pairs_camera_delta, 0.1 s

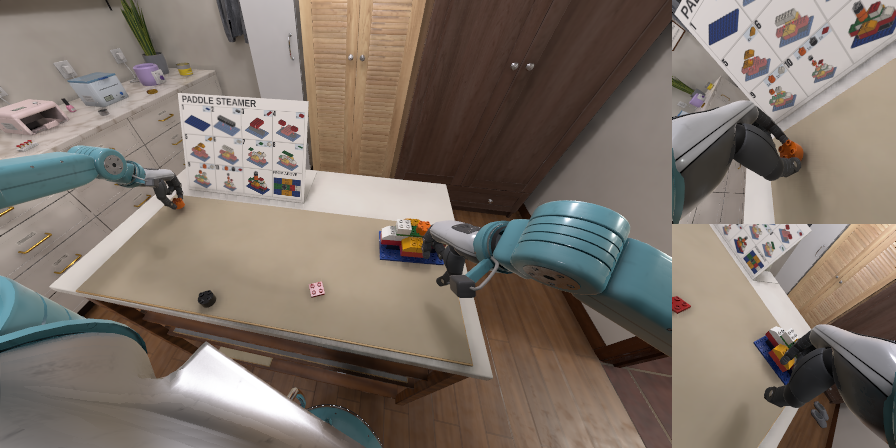R 186 80 425, 0 68 74, -17 -73 67, 27, tips 15 17 124, 15 76 126, 6 43 73. L -489 -71 687, 0 68 73, 1 73 -68, 15, tips 15 -25 124, 15 -66 125, 7 -44 71. Base. Head 27 47. Camera 495, 0 -68 -73

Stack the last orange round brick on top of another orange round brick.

R: position x=-8 y=+37 z=-15 rotation rx=-0.6 ry=-3.4 rz=-3.2 grip=+1 thumb thumb_x=+0 thumb_y=+0 thumb_z=+0 index index_x=+0 index_y=+0 index_z=+0 middle middle_x=+0 middle_y=+0 middle_z=+1 | L: position x=+37 y=-10 z=-22 rotation rx=+0.0 ry=+0.2 rz=+0.2 grip=-15 thumb thumb_x=+2 thumb_y=-21 thumb_z=-6 index index_x=+3 index_y=+20 index_z=-6 middle middle_x=+0 middle_y=+0 middle_z=-3 | base forward=+0 left=+0 turn_left=+0.0 | head pan=-0.2 tilt=+0.0
